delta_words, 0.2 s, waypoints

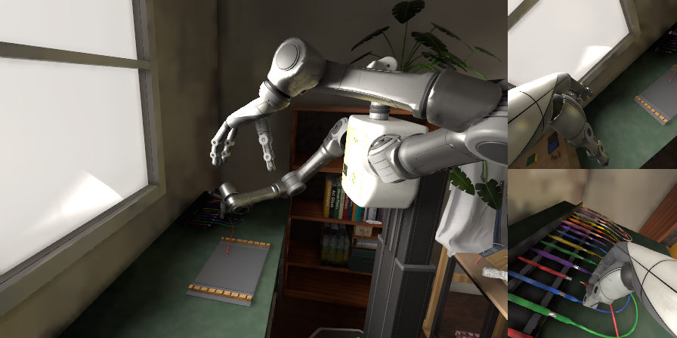R -149 689 1404, -25 97 6, 23 0 97, 0, tips 18 43 122, 19 58 123, 7 49 67, -11 46 61. L -13 170 627, 0 100 0, 93 0 -37, 104, tips 9 10 133, 25 -112 135, 6 -113 135, -11 -113 131. Base. Camera 718, 1 29 96, 100 -2 0

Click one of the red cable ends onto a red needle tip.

R left 6 down 6 away 3 tipaway 0t501510496i502491495m500500501r500500500 L right 0 tipaway 0 B500500500
